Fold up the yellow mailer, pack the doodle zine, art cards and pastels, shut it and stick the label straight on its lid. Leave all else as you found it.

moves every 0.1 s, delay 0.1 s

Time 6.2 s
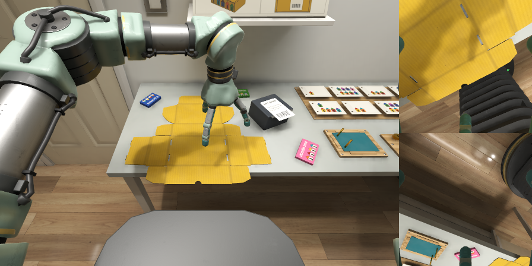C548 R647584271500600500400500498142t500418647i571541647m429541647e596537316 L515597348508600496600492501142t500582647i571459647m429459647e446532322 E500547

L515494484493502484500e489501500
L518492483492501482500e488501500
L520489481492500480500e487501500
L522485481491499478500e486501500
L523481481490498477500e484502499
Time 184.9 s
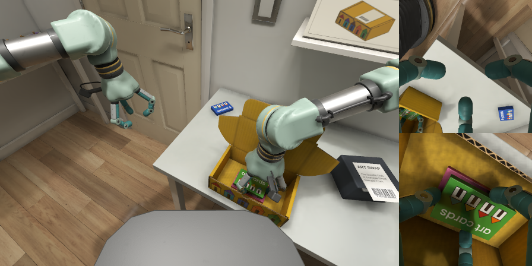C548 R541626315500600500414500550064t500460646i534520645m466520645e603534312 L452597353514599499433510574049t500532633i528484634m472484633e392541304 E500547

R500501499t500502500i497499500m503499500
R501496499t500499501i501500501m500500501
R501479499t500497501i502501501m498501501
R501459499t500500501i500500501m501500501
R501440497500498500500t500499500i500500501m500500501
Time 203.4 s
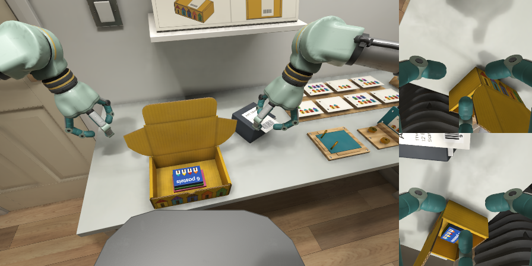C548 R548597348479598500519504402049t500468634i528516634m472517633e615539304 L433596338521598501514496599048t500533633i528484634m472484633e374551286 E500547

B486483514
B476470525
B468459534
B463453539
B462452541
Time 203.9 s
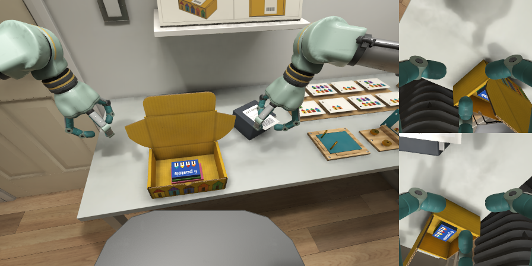C548 R549596347480598500519504402049t500468634i528516634m472517633e618539302 L434597337521598500514496599049t500533633i528484634m472484633e376551285 E500547

B464454539
B469461533
B477471524
B487484514
hold
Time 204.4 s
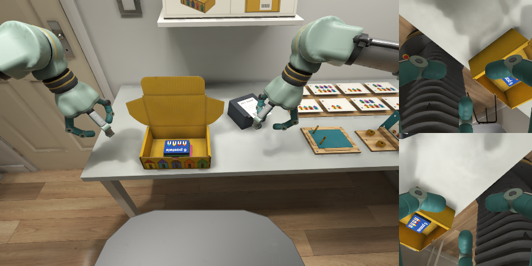C547 R547597349479598500519504402049t500468634i528516634m472517633e614539306 L432596339521598501514496599049t500533633i528484634m472484633e373552288 E500547

hold
hold
hold
hold
hold
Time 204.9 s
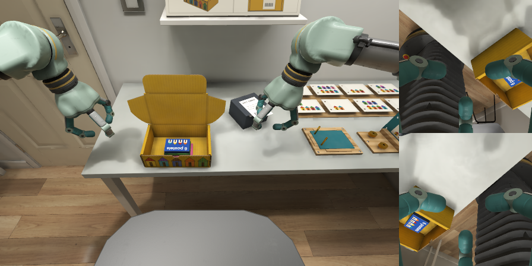C548 R548597348480598499519504402049t500468634i528516634m472517633e616539304 L433597338521598500514497599049t500533633i528484634m472484633e375551286 E500547

L501498499
hold
hold
hold
hold
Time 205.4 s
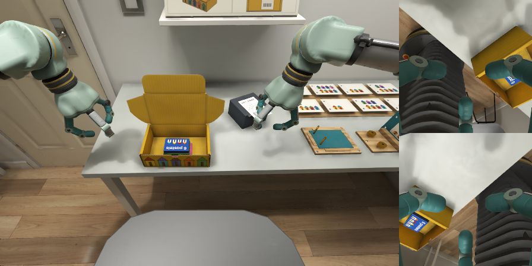C548 R548597348479598500519504402049t500468634i528516634m472517633e615539304 L433596338521598501514496599049t500533633i528484634m472484633e374552286 E500547

hold
R487488509505487500500t500501499i498499499m502498499 L507487511505513500500t500499499i499501499m502501499
R473477520510474499500t500505498i493496497m508495497 L513476524510526501500t500494498i493504497m507504497
R460468530514462499500t500502500i497499499m503498499 L519467537514537502500t500498500i498501499m502501499
R454467535516457498500t500508496i490494494m510494495 L521466543516542502500t500492496i490506494m510506494
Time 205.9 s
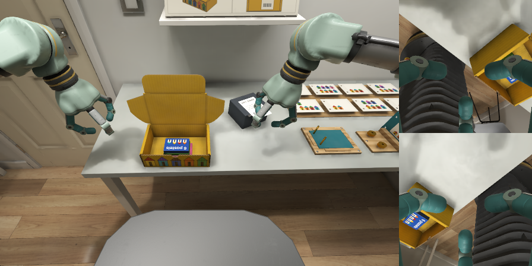C548 R545594350479598501528507404045t500469633i526515633m474515632e613539306 L434594341521598502523493597044t500531632i526485633m474485632e375551289 E500547

R450471537517455498500t500499500i500500501m500500501 L522471547517544503500t500501501i500500501m500500501
R448477537517456497500t500502501i500500502m500500502 L523477549517544504500t500498500i501500501m499499501
R447486537516459497500i502501503 L523487551516540504500t500497501i499500501m500500501
R449494535514464496500m499501501 L522495549513535504500t500500501i501499501m499499501
R462499525510475497500 L516500536509524503500t500500501m500500501
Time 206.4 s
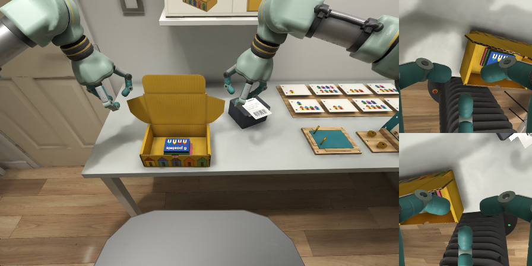C548 R526584364479597510574522437037t500473633i523513633m478513632e595538317 L441584359520597511571478567036t500526632i522487632m477487632e388551301 E500547

R477500514 L510501521
R491499505503494500500
hold
hold
hold
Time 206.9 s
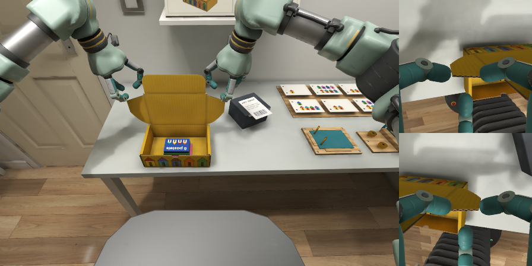C548 R517584370479597513587525457036t500474633i523513633m477513633e585541321 L445584368520597514584475549037t500526633i523487632m477487632e395553307 E500547

R498513499e498509502 L503513499501500500500
R495526497501501500500t500503500i497499500m503498500e498515503 L506526498t500497500i497502500m503502500
R494532496t500505498i494496497m506496497 L507532497t500495498i494504497m506504497
R495529497t500503500i497498500m503498500 L506528497t500497500i498501500m503501500
R497518498t500503499i496497498m504498498 L504517497t500497498i496502498m504502498
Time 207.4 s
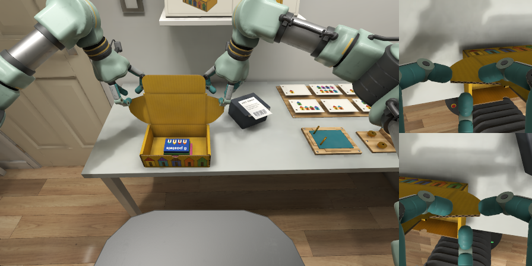C548 R515590370479597514587525457031t500476632i520512632m480512632e585544322 L446590368520597515584475549031t500524633i521488632m480489632e395557307 E500547

Rt500509495i487493492m512493492 Lt500491495i488507493m512507493
Rt500500499i498499499m502499499 L502503498t500500499i498501500m502501500
Rt500506497i491495495m509495496 Lt500494497i491505495m509506495
Rt500497503i506504505m494504505 L501499499t500503504i505497505m494497505
Rt500500503i504502504m497502504 Lt500500503i503499504m497498504
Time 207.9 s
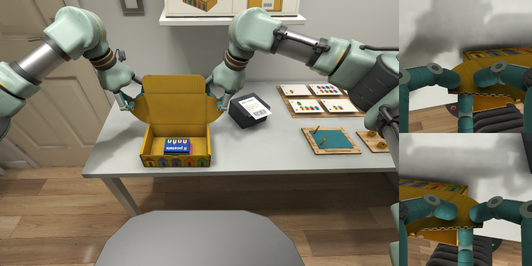C548 R515595370479597514586526457015t500482630i512507628m488507628e585547322 L447595368520597515584475549016t500518629i513493629m488493629e395561306 E500547

Rt500499502i502501503m499501503 Lt500501502i501500503m499499503
R500499498t500503501i499500502m501499502 Lt500495497i493504496m508504496
Rt500505498i495497497m505497497 L501499498t500497501i498501501m501501501
R501499497t500502501i499500501m500500501 Lt500495498i495502497m505503497
Rt500504498i494496497m506496497 Lt500492496i491505494m509505493
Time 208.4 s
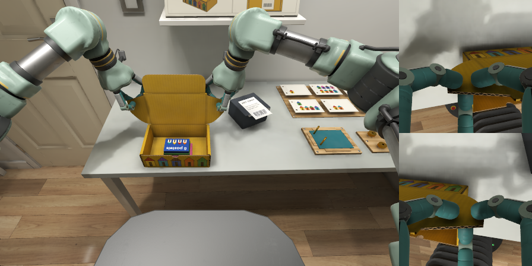C548 R514595370479597514586526457014t500484632i513507632m487507632e585547322 L447595368520597515584475549010t500515631i511494630m490494630e395561306 E500547

R501499498t500501501i500500502m501500502 L500499498t500499501i500500502m500500502
Rt500504498i495497497m505497497 Lt500499500i497501499m504502499
Rt500506496i492496494m508495494 Lt500495497i492504495m510505494
Rt500503498i496498497m504498497 Lt500493495i489505492m512506491
Rt500504498i495498497m506497496 Lt500493495i489505492m512507490
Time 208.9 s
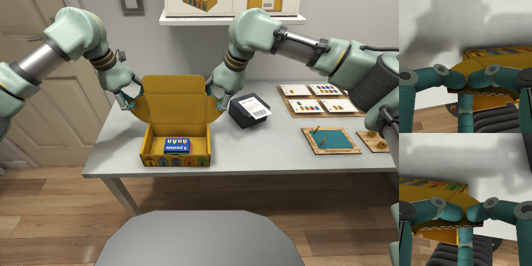C548 R514595369479597514586526457005t500489630i508504630m490505631e585547322 L447595368520597515584475549005t500512630i508497630m491495631e394561306 E500547

R501498498t500507496i491496494m511494492 L501498498t500491494i488505490m515509487
Rt500510494i487493490m515492488 Lt500489492i485505487m517510484
Rt500510493i486493489m517491486 Lt500486489i482507483m521512479
R501499497500502500500t500510493m517490486 L500499497500498500500i481508482m522513478
R500499494498511500500t500512492i485493488m518489485 L501499494498489500500t500483488i479509480m524514476
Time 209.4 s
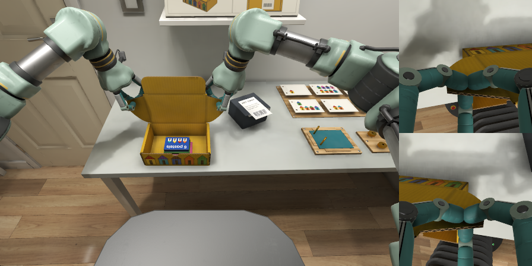C548 R514595369479597514586526457002t500491630i507502629m491506631e585547322 L448595367520597515584475549002t500510629i507499629m491495631e394561306 E500547

R500500491496521501500 L501500491496479499500
R499500488494530501500 L502500488495470499500i479509479
R498500486493534502500 L502500487494466499500
R497500486493536502500 L504500486494464498500
R496500486494537503500t500512491i484493485m519487482 L505500487494464497500m524516474
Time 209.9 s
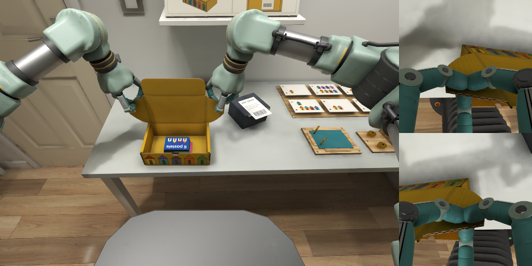C548 R514595367481597514573523435001t500492630i506501630m491506631e586544322 L448595365517597515569477569001t500508630i506499630m491493631e393559305 E500547

R494500486494537504500t500514489i481492482m521486479 L507500486494463496500
R493499486494537505500t500515487i479491479m523484476 L508500487494463495500
R491499487494537506500i479490478m523483475 L510499487495464494500
R490499487495536506500t500515487 L512499488495464494500
R488499488496536507500e494485499 L513499488496464493500
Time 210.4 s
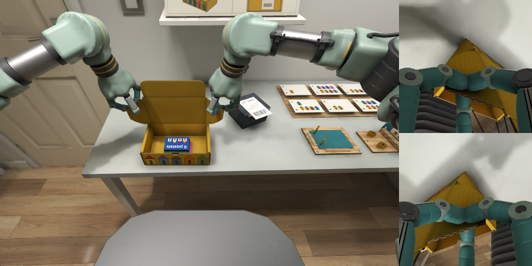C548 R514596362484598515533519408001t500493630i506501630m491507631e586539321 L449596361515598515528481594001t500508630i506499630m492492631e391554304 E500547

R488499489496536507500 L514499489496464492500
R487499490497536508500 L514499490497464492500
R487499491497536509500 L515499492498464491500
R486499492499536509500 L515499493499465491500
R486499493500536510500 L515500493500465490500m523518474
